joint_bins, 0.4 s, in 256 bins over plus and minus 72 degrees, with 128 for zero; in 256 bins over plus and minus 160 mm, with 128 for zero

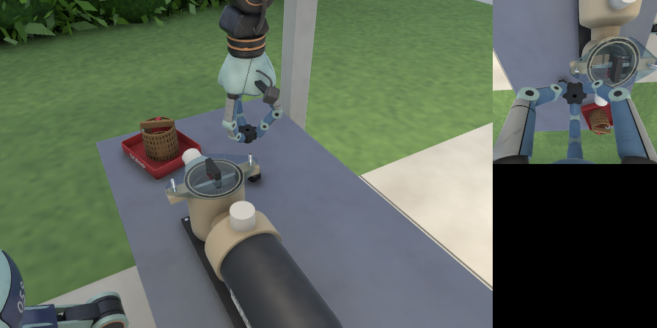R joints 0 19 95 0 55 -147, 488 4 879, 0 1 -100, -84 55 1, 27, tips 0 -20 146, 18 10 146, -19 11 146. Torso joints 152. Base. Camera 242 -492 1248, 34 70 -63, 89 -45 -2

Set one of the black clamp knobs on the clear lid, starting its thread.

132 128 131 129 124 100 21 128 128 128 128 128 128 128 128 128 128 128 128 128
